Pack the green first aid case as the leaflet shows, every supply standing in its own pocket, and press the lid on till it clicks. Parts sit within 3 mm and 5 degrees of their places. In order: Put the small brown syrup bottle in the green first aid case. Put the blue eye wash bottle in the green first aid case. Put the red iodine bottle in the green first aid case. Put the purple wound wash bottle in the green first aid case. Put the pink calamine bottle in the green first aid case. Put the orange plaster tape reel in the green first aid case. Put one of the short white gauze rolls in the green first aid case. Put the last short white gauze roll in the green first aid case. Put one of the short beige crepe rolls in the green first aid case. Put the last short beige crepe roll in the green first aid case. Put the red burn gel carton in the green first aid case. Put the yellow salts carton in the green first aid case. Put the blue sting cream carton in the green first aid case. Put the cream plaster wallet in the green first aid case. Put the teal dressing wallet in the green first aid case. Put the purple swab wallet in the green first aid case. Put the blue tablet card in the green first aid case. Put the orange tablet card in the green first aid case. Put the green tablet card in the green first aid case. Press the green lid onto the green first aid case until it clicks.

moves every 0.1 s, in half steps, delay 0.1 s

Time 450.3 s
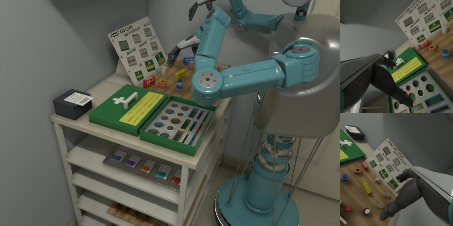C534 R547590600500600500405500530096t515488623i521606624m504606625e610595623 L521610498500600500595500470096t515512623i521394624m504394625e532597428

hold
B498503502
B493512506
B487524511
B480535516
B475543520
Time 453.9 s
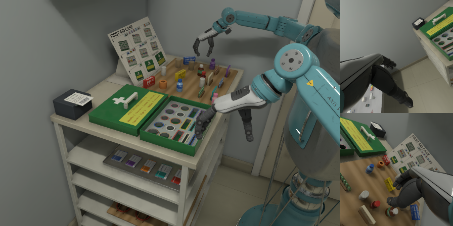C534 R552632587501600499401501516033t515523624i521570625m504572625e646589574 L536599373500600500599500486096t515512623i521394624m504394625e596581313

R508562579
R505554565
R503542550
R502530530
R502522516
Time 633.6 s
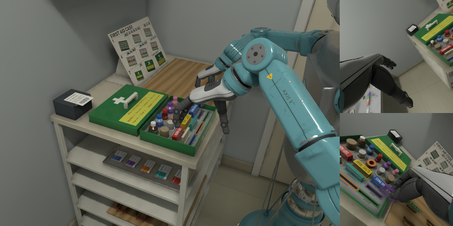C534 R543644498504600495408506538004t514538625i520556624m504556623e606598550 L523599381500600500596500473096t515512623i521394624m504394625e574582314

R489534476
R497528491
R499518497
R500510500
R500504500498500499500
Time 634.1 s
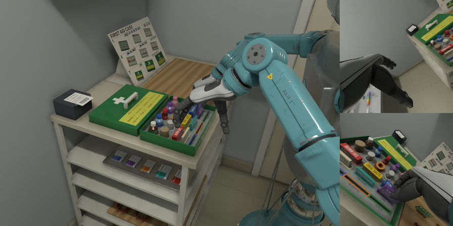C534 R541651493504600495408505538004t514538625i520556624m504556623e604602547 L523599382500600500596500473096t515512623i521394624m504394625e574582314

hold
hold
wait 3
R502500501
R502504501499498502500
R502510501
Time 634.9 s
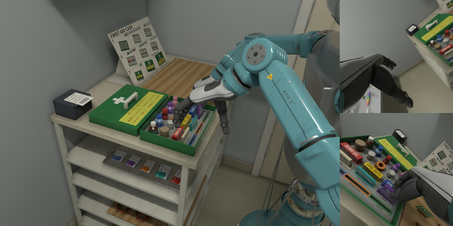C534 R541651493504600495408506538004t514538625i520556624m504556623e604602547 L523599381500600500596500473096t515512623i521394624m504394625e574582314

R502516501
R500520500
R500522500
R500518500
R500512500
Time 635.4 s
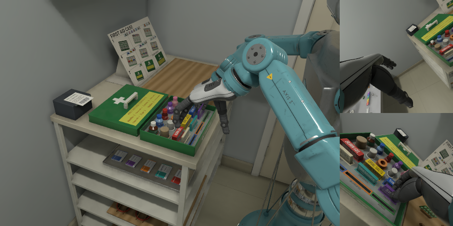C534 R541656493504600494407506537004t514538625i520556624m504556623e605604547 L523599381500600500596500473096t515512623i521394624m504394625e574582314

R500506500
hold
hold
R500502500t500509497i500496498m500496498
Rt500503499i500499499m500499499
Rt500499500i500501500m500501500
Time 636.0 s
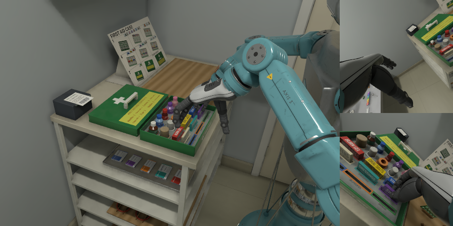C534 R541657494504600494407506537005t515537625i521557624m504556623e606605547 L523599381500600500596500473096t515512623i521394624m504394625e574582314

Rt500499500i500501500m500501500
Rt500498500i500502500m500502500
R500494500t500498500i500502500m500502500
R499480502i500502500m500502500
R499464504t500497500m500502501
R502450511503500502500i500501501m500501502e501470510
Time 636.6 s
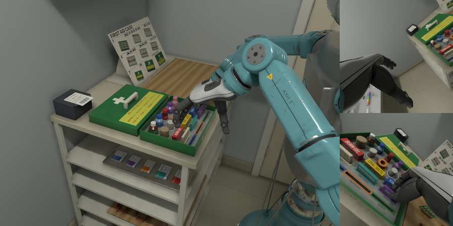C534 R541655494504600494407506537010t514534625i521560624m504559623e605604547 L523599381500600500596500473096t515512623i521394624m504394625e574582314

R509444520505500503500m500501502e508464517
R517454533507500504500m500501502
R522472543507500504500t501500500
R519486536505500503500i501501500m500501500
R513496525
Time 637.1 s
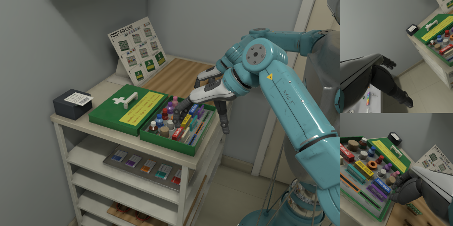C534 R545644502500600499407500537014t515532625i521561625m504561625e611597553 L523599382500600500596500472096t515512623i521394624m504394625e574581314

R507500512
hold
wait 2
Rt500495501i500506502m501497498
R500500500502500501500t500482502i498521503m501486486
Rt500468501i497535501m502482468
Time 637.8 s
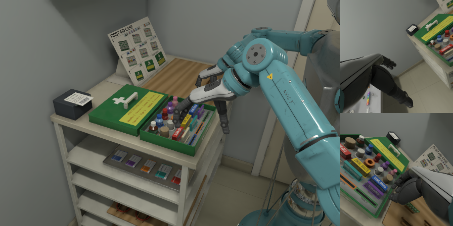C534 R546644504500600499407500537015t515532625i522562626m504561625e613597554 L523599381500600500596500473096t515512623i521394624m504394625e574581314

Rt500465499i495536497m502488458
Rt500471496i495525495m501497466
Rt500483496m500501481
Rm500500492
Rt500497499
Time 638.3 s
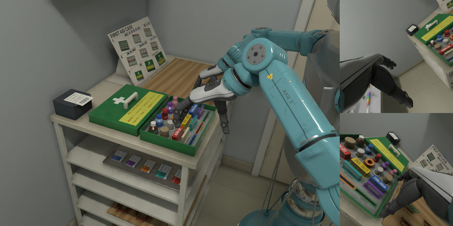C534 R546644504499600500407499537068t515491624i516603625m506544578e613597554 L523599381500600500596500473096t515512623i521394624m504394625e574581314

hold
hold
R506494516t500507502i500497501
R518492535t500513502i500491501
R528494559t500516501i500487501
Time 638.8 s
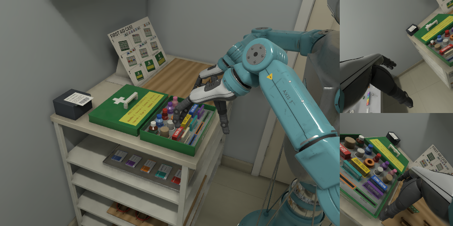C534 R547643506499600500407499537067t515491624i515602625m506544574e616596556 L523599381500600500596500473096t515512623i521394624m504394625e574581314

R536502576500502500500t500512500i500489500
R542506587t500509499i500491499
R546510594t500511500i500490500
R547512597498502499500t500514500i500489500
R547514597t500513500i500488500
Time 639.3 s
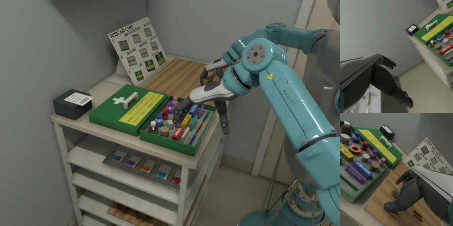C534 R556644525499600500407499538042t515508624i515585625m506544574e635593564 L523599381500600500596500472096t515512623i521394624m504394625e574581314

R547514597500504500500t500510500i500488500
R547514597t500508500i500488500
R547514597t500508500i500488500
R547516597500502500500t500509500i500494500
R544516593t500505500i500494500
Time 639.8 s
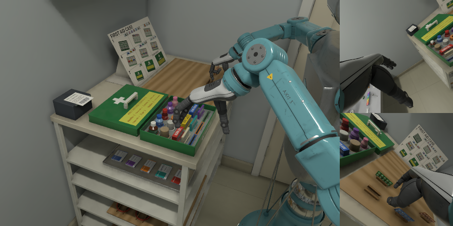C534 R568647550500600500408500540017t515524624i515568626m506544574e659586566 L523599381500600500596500473096t515512623i521394624m504394625e574581314

R543516585500502500500t500503499i500495499m500500499
R535514571t500501500i500497500m500499500
R528514556i500498500m500499500
R517514537t500504499i500495499m500500499
R510514518t500503500i500501500m500501500
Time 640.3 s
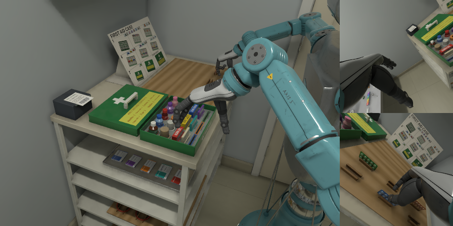C534 R579652572499600500409500541008t515529624i516561626m506543574e671581564 L523599381500600500596500473096t515512623i521394624m504394625e574581314

R503508507t500502500
Rm500500501
hold
hold
hold
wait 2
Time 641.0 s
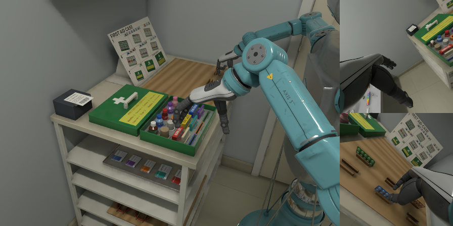C534 R579653573500600500409500541007t515531624i516562626m506544575e671581564 L523599381500600500596500473096t515512623i521394624m504394625e574581314

R501518498501502498500
R501534498
R501536498
R500528500
R500516500
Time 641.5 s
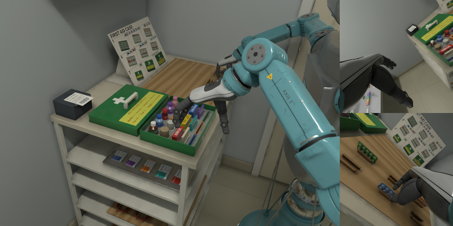C534 R579659573500600500409500542007t515531624i516562626m506544575e669582565 L523599382500600500596500473096t515512623i521394624m504394625e574581314

hold
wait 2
Rt500505500i500495500
hold
Rt500505500i501494500
Rt500505500i501494500
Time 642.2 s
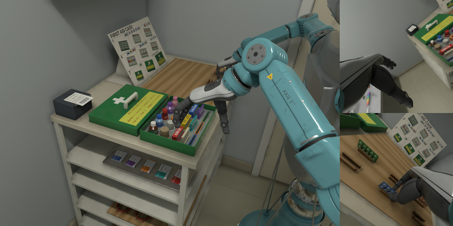C534 R579660573500600500409500542002t515535624i516559626m506543574e668583565 L523599381500600500596500473096t515512623i521394624m504394625e574581314

Rt500504500i501494500
Rt500504500i501494499
Rt500502499i501496498
Rt500504498i500495498m500500497
Ri500496498
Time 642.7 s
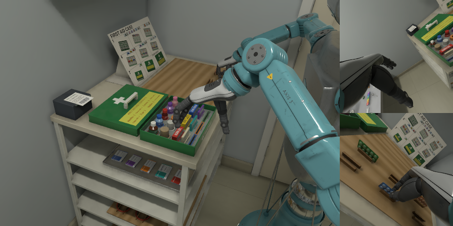C534 R579660573500600500409500542000t515537625i517554626m506543574e668583565 L523599381500600500596500473096t515512623i521394624m504394625e574581314

Rm500500497
Rm500500497
R500498500
R500486500
R498468499
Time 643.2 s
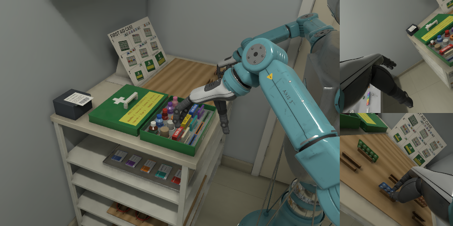C534 R579660573500600500409500542000t515538624i516554625m506544570e669582565 L523599382500600500596500473096t515512623i521394624m504394625e574581314

R495454490
R490448475
R479450448
R470458425
R462472408500502500500
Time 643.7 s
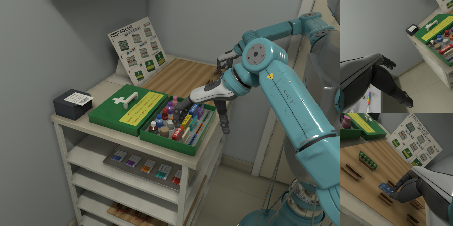C534 R577649567500600500409500542000t515538624i516554625m506544569e669581564 L523599382500600500596500473096t515512623i521394624m504394625e574581314

R459484402
R457492398e427526510
R456496395
R456496395501500503500
R458502396
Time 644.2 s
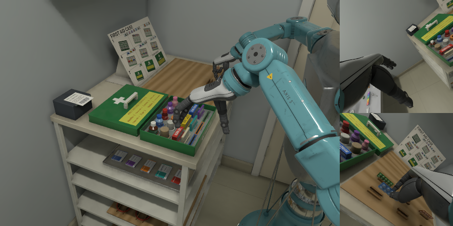C534 R565644539500600500410500543000t515538624i516554625m506544569e648589566 L523599381500600500596500473096t515512623i521394624m504394625e574581314

R458502396
R456500395500502500500e384532470
R456500395502502501500e383526460
R458500396e387524450
R458500396e390522438
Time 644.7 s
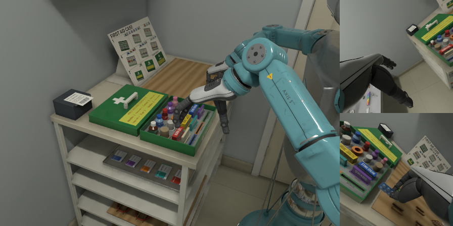C534 R555645514499600501410498544000t515538624i516554625m506544569e624596560 L523599382500600500596500473096t515512623i521394624m504394625e574581314

R458500396499502502500e397520431
R458500396501502503500
R458500396
R458500396
R457500398e430506407
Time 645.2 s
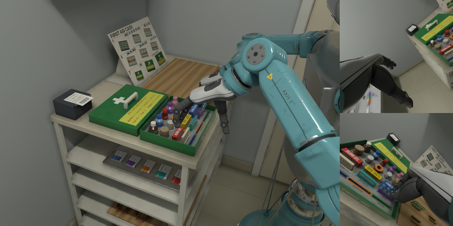C534 R544645487498600502411497545000t515538624i516554625m506544569e598601541 L523599381500600500596500473096t515512623i521394624m504394625e574582314

R457502398501502503500e436500404
R457502398e446500400
R460508400e458504403
R463512409e470504411
R472518429
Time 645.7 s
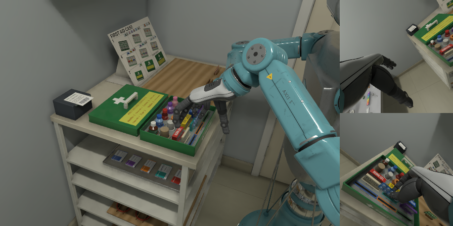C534 R533645460497600502411496546000t515538624i516554625m506544569e582602516 L523599381500600500596500473096t515512623i521394624m504394625e574582314

R479524451
R489526474
R497522491
R498512499
hold
